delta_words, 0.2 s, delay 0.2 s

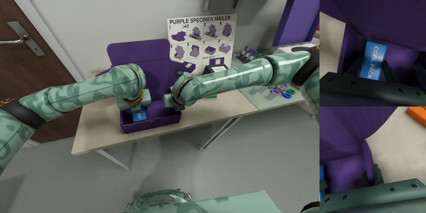R 60 397 324, -11 87 47, 97 -1 23, 9. L -94 377 274, -5 97 25, 97 -1 25, 56. Base. Head -7 52. Camera 420, 0 79 61, 100 0 0

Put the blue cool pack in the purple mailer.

R right 0 tipaway 0 close 2 L left 2 down 23 away 4 tipaway 1 close 5 B500500500
